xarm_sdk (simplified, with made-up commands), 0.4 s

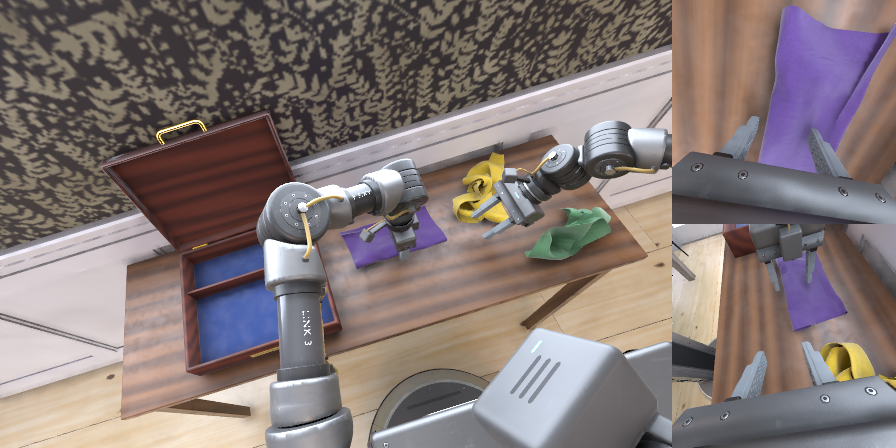R 479 -194 86, 1 70 -72, 100 -1 0, 50. L 524 0 25, 1 0 -100, 100 -1 1, 68. Base. Camera 128 145 883, 51 -1 -86, -26 -95 -15
right.set_servo_cartesian([478.7, -193.9, 85.5, -179.9, -44.2, 89.5])
right.set_gripper_position(384)
left.set_servo_cartesian([523.9, 0.3, 24.9, 179.6, 0.2, 89.6])
left.set_gripper_position(525)
base.move(0.0, 0.0, 0.0)

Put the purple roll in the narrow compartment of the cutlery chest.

right.set_servo_cartesian([475.7, -193.7, 84.3, -179.8, -44.7, 89.4])
left.set_servo_cartesian([524.1, -0.3, 16.4, 179.6, 0.2, 89.6])
